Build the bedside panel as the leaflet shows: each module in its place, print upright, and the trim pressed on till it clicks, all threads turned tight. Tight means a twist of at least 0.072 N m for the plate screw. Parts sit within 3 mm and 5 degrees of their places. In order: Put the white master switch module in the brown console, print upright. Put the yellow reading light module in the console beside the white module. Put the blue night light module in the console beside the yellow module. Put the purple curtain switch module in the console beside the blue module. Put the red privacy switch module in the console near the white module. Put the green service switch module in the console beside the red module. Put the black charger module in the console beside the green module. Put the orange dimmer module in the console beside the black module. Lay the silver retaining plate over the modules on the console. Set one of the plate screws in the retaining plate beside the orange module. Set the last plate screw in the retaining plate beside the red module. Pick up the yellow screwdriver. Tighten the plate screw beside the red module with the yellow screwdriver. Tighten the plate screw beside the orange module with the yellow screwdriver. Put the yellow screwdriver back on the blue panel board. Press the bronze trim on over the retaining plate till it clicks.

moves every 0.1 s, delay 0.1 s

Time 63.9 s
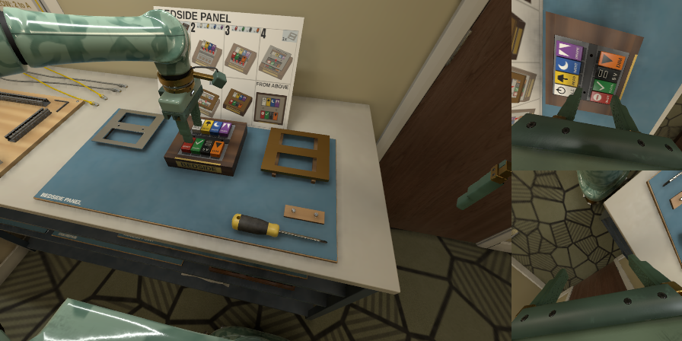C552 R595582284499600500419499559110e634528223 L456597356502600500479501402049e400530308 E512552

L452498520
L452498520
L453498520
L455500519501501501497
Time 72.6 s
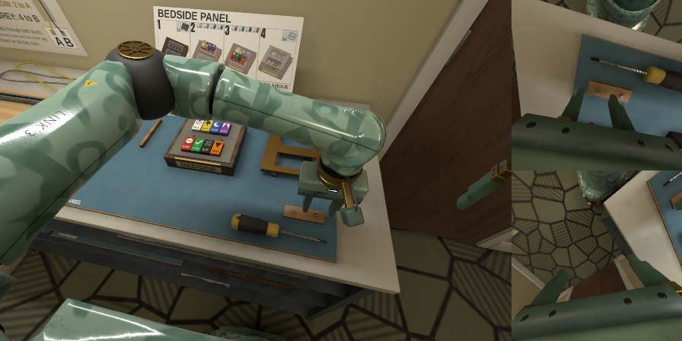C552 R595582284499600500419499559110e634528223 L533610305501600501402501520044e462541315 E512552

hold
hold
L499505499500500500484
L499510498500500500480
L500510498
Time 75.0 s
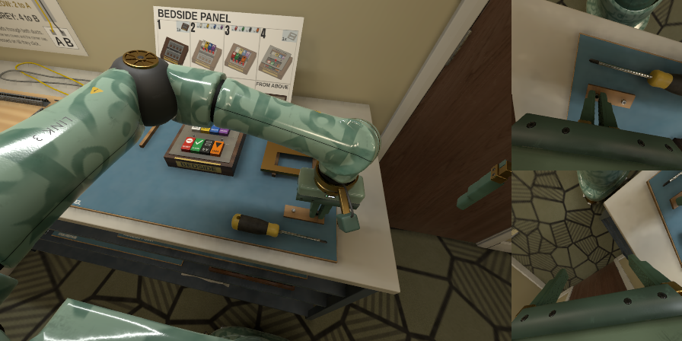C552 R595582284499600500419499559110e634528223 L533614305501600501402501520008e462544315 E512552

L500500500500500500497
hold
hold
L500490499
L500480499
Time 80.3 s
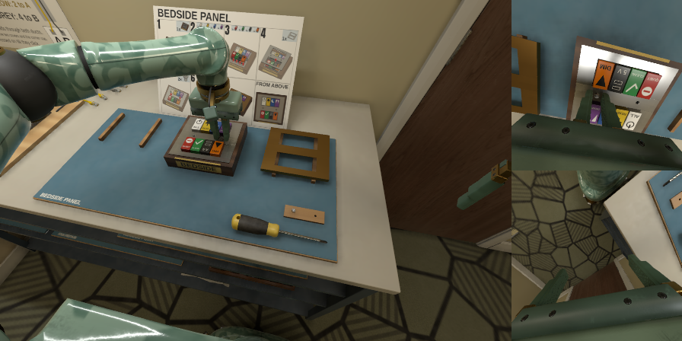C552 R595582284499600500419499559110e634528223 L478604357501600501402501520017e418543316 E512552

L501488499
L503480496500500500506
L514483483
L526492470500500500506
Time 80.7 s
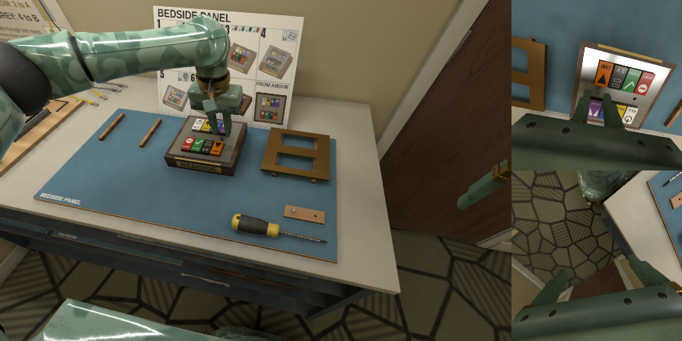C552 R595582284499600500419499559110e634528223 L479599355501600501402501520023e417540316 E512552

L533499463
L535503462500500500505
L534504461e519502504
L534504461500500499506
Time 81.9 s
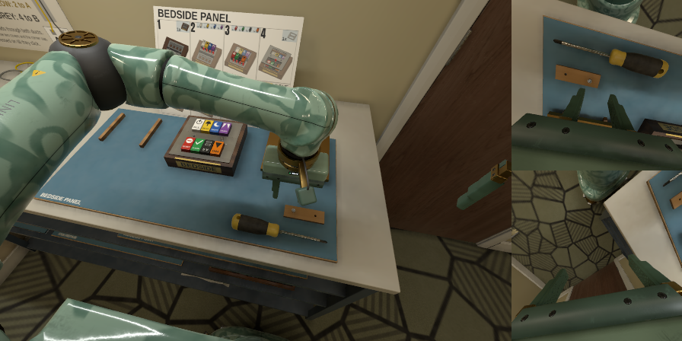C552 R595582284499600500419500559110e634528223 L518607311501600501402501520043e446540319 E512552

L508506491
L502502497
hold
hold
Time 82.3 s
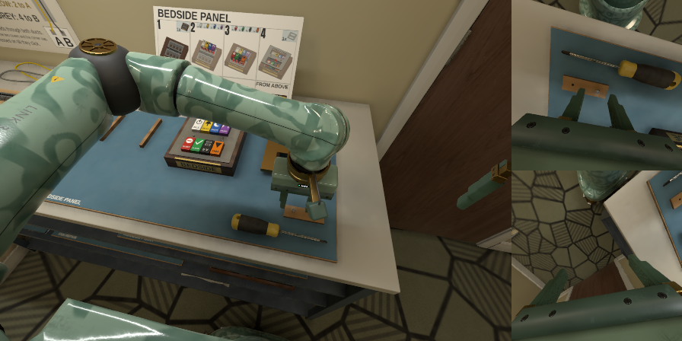C552 R595582284499600500419499559110e634528223 L521609308501600501402501520043e450542318 E512552

hold
hold
L499504499500500500484
L499509498500500500477
L499510499
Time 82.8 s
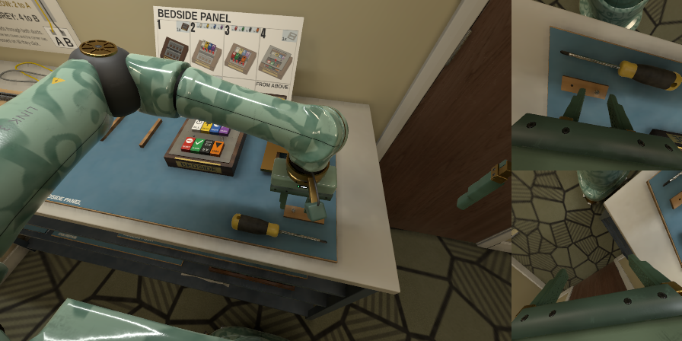C552 R595582284499600500419499559110e634528223 L521611307501600500402501520020e450543318 E512552

L500508499
L500504500
L500501500
hold
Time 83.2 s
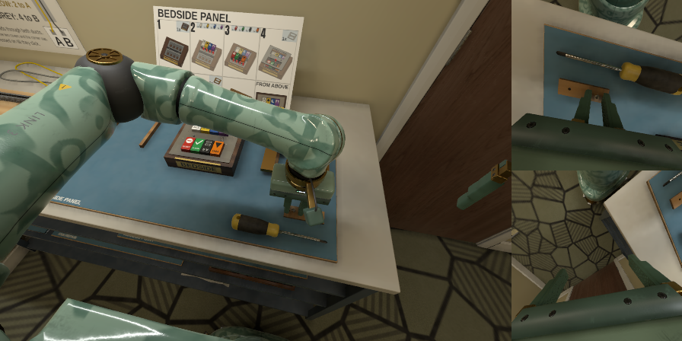C552 R595582284499600500419499559110e634528223 L521614307501600500402501520020e450545318 E512552

L500500499500500500487
hold
hold
L500499500500500500497
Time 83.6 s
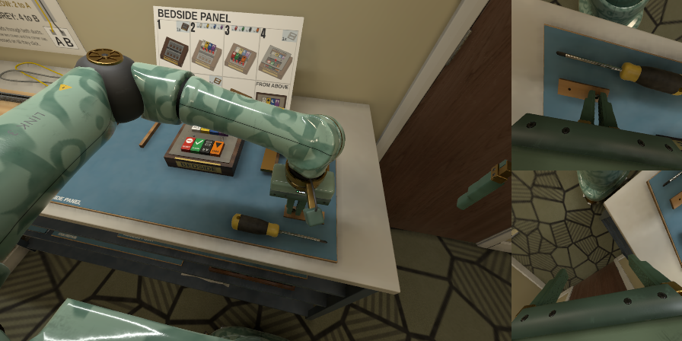C552 R595582284499600500419499559110e634528223 L521614307501600500402501520008e450545318 E512552

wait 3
L500490499
L500479500
L499467500
L496462502e493477501
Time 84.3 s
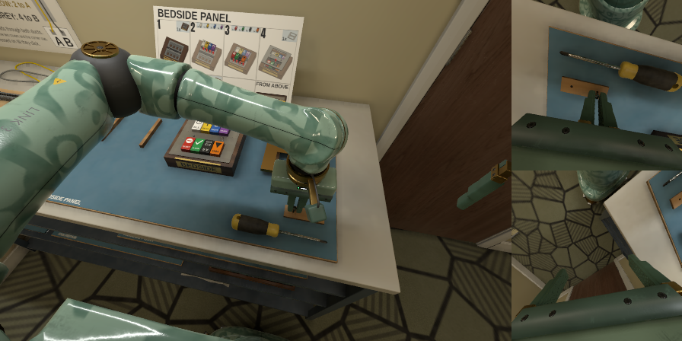C552 R595582284499600500419499559110e634528223 L521609307501600500402501520008e450541318 E512552

L485469513
L472480524
L463491530
L459498532
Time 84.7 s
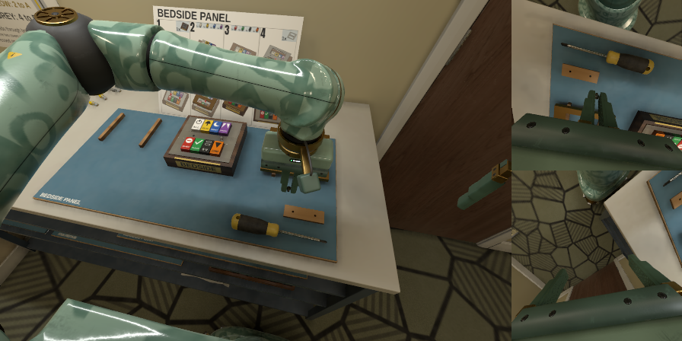C552 R595582284499600500419499559110e634528223 L513596314501600501402501521008e438533319 E512552

L459501533
L459501534
L459501534
L459501534
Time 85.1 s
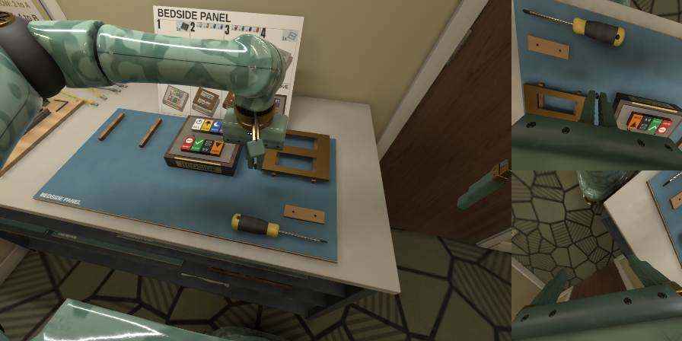C552 R595582284499600500419499559110e634528223 L495596329501600501402501521008e421535317 E512552

L458501534
L458500534e474509491
L459500533
L460501533
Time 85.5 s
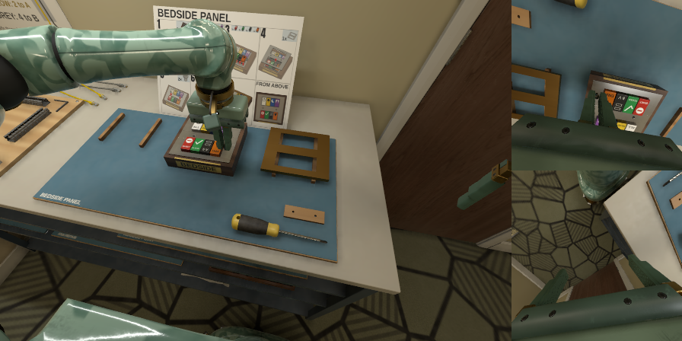C552 R595582284499600500419499559110e634528223 L480596343501600500402501521008e412538314 E512552

L461501532
L463501531
L472505523
L483509514
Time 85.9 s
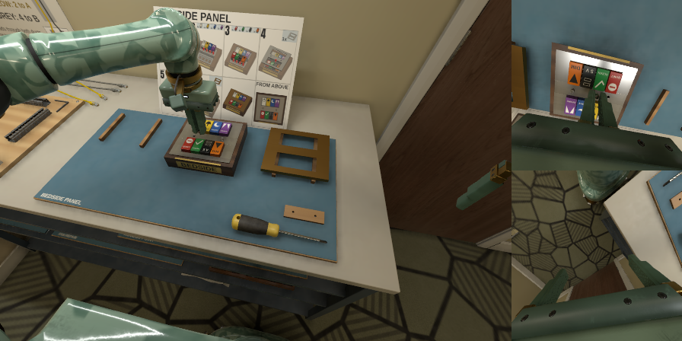C552 R595582284499600500419499559110e634528223 L461598359501600500402501521008e405541311 E512552

L492506506
hold
hold
hold
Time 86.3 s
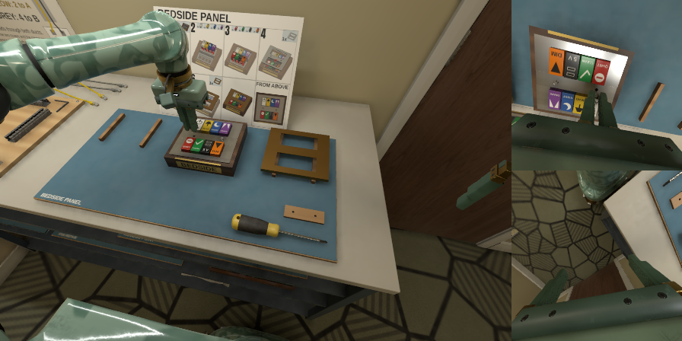C552 R595582284499600500419499559110e634528223 L458600361501600501402501521008e404542311 E512552

L500505499
L500510499
L500511499
L501509500
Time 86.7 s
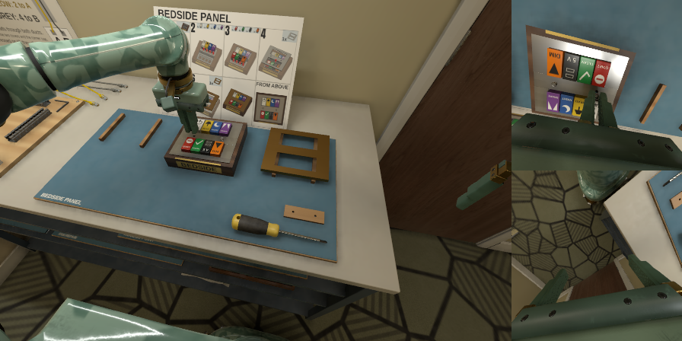C552 R595582284499600500419499559110e634528223 L458602361501600501402501521008e404543311 E512552

L501505500
L501502499
L501500500
hold
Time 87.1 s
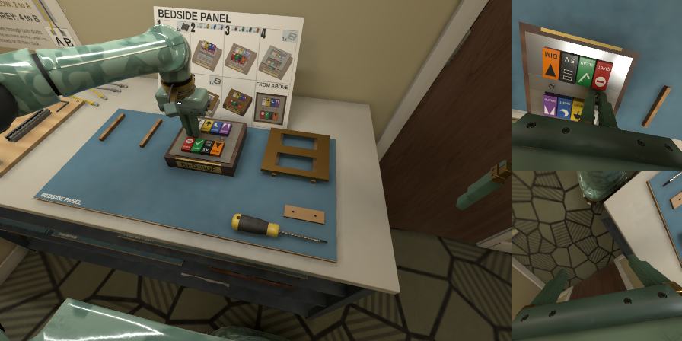C552 R595582284499600500419499559110e634528223 L458605361501600501402501520008e405545311 E512552

L500499500
L499499500
hold
L499499499
hold
L500499498
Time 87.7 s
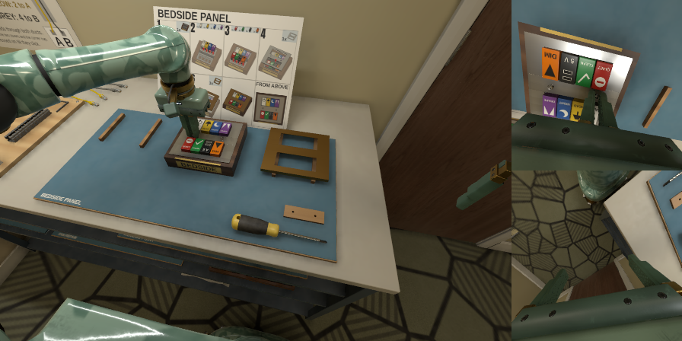C552 R595582284499600500419499559110e634528223 L458605361501600501402501520008e405545311 E512552

L500500499
hold
L500501499
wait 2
R494500501500511500497 L500500499
R487502502500523500493 L500499499500500500509
R481503502500532500500
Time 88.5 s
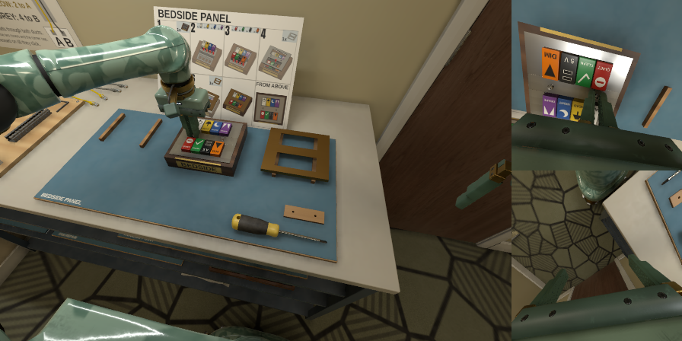C552 R594583284499600500423499564110e634528224 L458605361501600501402501520008e405545311 E512552

R478503502499537500489 L500497500
R476504502500540500500 L499488499
R476504503500541500495 L497477495
R476504503500541500500 L490474481
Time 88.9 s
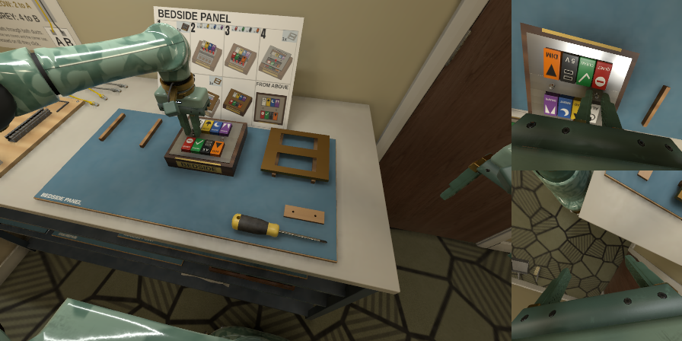C552 R585584286500600500465500594099e633527231 L458603361501600501402501520017e404544311 E512552

R476504502500541501495e494498521 L482477467499500500500
R476503502500541501500 L476480459
R476503503500542500496 L474482456
R476504503500541500500 L475483455
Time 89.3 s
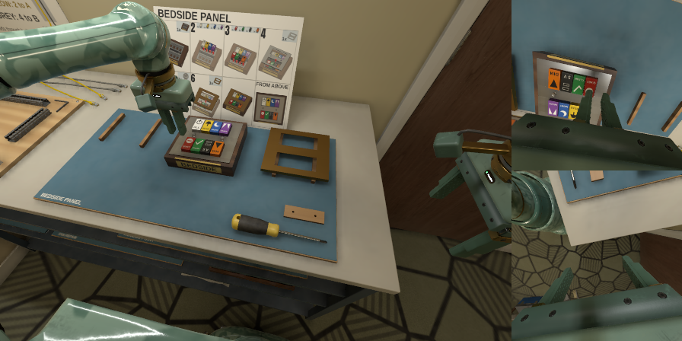C552 R574586287499600499526501596090e630527241 L451593349501600501402501521017e393538304 E512552

R476505503501541500496 L475483454
R476504503501542500500 L475484455
R476504502500542500495 L476485458
R476504503500541500500 L481488467
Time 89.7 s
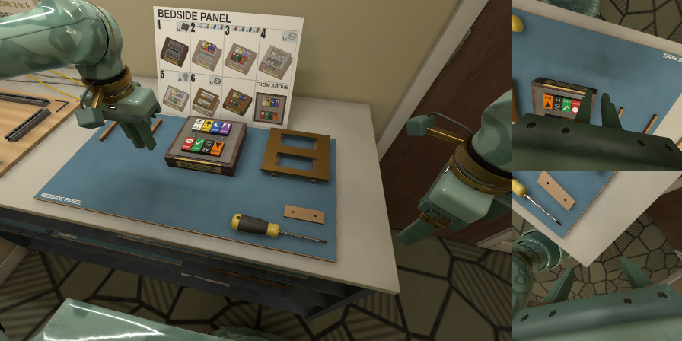C552 R562588289500600500582500557077e625530254 L439585328501600502402501521017e376535286 E512552

R476504503500541500496 L487492476
R477504504500541500500 L493496487
R477504503500541500496e485507521 L498498496499500500500
R476505503501541500500
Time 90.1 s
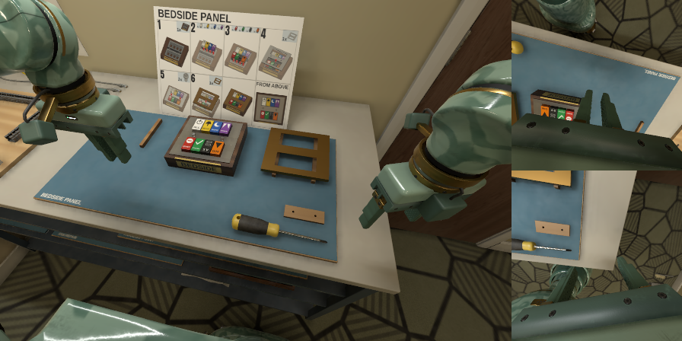C552 R552590291500600499600500499069e618533264 L434582319501600501402500521017e372535281 E512552

R476504503501541500495
R476504503501542500500
R476504503500542501496
R476505503500541501500
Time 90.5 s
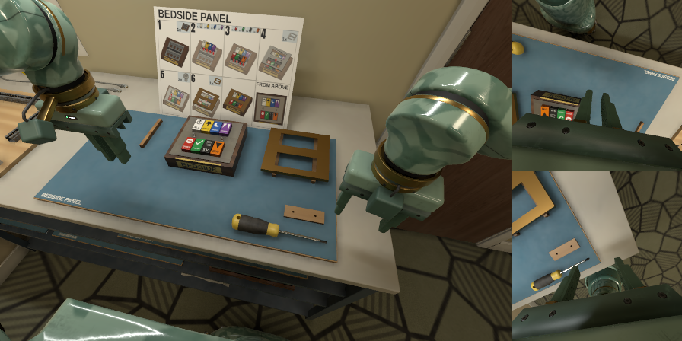C552 R543592292500600500585500447064e612537271 L434582320501600501402501521017e372535281 E512552

R476505503500541500496
R474505503501541500500
R473506504501541500496
R469508505501540500500
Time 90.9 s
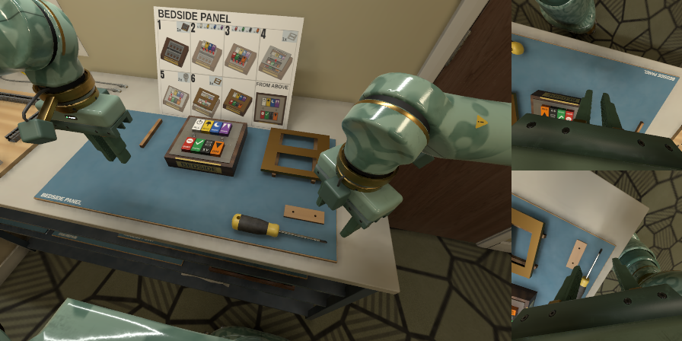C552 R530595294500600500531500405052e600546280 L434582320501600501402501521017e372535281 E512552

R464511505501538500500
R462515504501529501500
R463517504500519501500
R470515504500509501500
